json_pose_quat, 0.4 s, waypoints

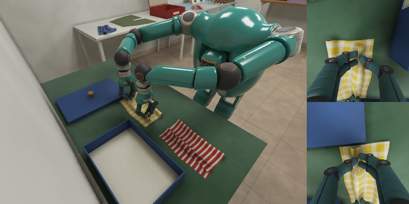R 527 -250 828, 0 0 -100, -100 8 0, 0, tips 0 -9 145, 12 8 146, -12 8 146. L 542 -76 831, 1 0 -100, 100 -8 1, 2, tips 0 12 145, 12 -8 146, -12 -7 146. Base. Camera 860 352 1375, -49 -57 -66, -75 67 -2
{"right": {"position": [0.527, -0.250, 0.828], "rotation": [0.002, -0.679, 0.734, 0.001], "gripper": 0.000, "thumb": [0.000, -0.009, 0.145], "index": [0.012, 0.008, 0.146], "middle": [-0.012, 0.008, 0.146]}, "left": {"position": [0.542, -0.076, 0.831], "rotation": [0.002, 0.734, 0.680, 0.002], "gripper": 0.002, "thumb": [0.000, 0.012, 0.145], "index": [0.012, -0.008, 0.146], "middle": [-0.012, -0.007, 0.146]}, "base": [0.000, 0.000, 0.000]}

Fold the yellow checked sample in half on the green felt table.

{"right": {"position": [0.527, -0.250, 0.829], "gripper": 0.021, "thumb": [0.000, -0.019, 0.145], "index": [0.012, 0.019, 0.146], "middle": [-0.012, 0.019, 0.146]}, "left": {"position": [0.542, -0.077, 0.832], "gripper": 0.021, "thumb": [0.000, 0.020, 0.145], "index": [0.012, -0.019, 0.147], "middle": [-0.012, -0.019, 0.146]}}
